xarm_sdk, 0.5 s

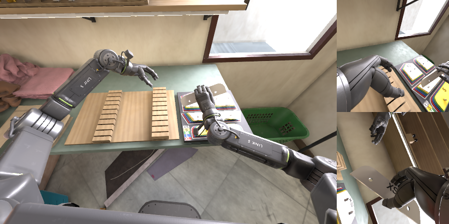R 566 -104 170, 89 -9 -44, 43 49 76, 46, tips 13 9 105, 17 67 105, 3 67 105, -11 67 102, -23 65 92. L 602 111 210, -22 -71 -67, -97 13 19, 58, tips 12 -5 105, 20 -75 106, 6 -75 105, -8 -33 55, -18 -33 49. Base. Head 4 51. Camera 130 6 582, 63 5 -78, 8 -100 0
right.set_servo_cartesian([565.9, -104.4, 169.7, 120.3, 28.7, 99.7])
right.set_gripper_position(480)
right.move_thumb(12.5, 9.3, 104.7)
right.move_index(17.3, 67.5, 105.5)
right.move_middle(3.4, 67.4, 105.1)
right.move_ring(-10.7, 67.2, 101.9)
right.move_little(-22.5, 64.7, 91.8)
left.set_servo_cartesian([602.0, 111.2, 210.0, 164.5, -45.9, -86.5])
left.set_gripper_position(608)
left.move_thumb(12.3, -4.6, 104.6)
left.move_index(19.8, -75.1, 105.7)
left.move_middle(5.6, -74.6, 105.2)
left.move_ring(-8.4, -33.5, 55.2)
left.move_little(-18.0, -32.9, 48.7)
base.move(0.0, 0.0, 0.0)
head.move(4.4, 51.0)

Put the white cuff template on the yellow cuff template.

right.set_servo_cartesian([546.7, -138.0, 145.8, 141.3, 17.4, 104.5])
right.set_gripper_position(326)
right.move_thumb(12.9, 23.7, 103.0)
right.move_index(17.0, 60.0, 104.2)
right.move_middle(3.5, 63.3, 104.4)
right.move_ring(-10.4, 64.8, 102.2)
right.move_little(-22.6, 65.4, 91.8)
left.set_servo_cartesian([603.2, 133.8, 212.0, 164.4, -45.8, -86.5])
left.set_gripper_position(850)
left.move_thumb(12.3, 10.4, 103.5)
left.move_index(19.9, -89.6, 104.7)
left.move_middle(5.5, -89.7, 105.1)
left.move_ring(-8.4, -33.5, 55.5)
left.move_little(-17.4, -33.0, 49.0)
base.move(0.0, -0.1, 0.0)
head.move(4.5, 51.0)
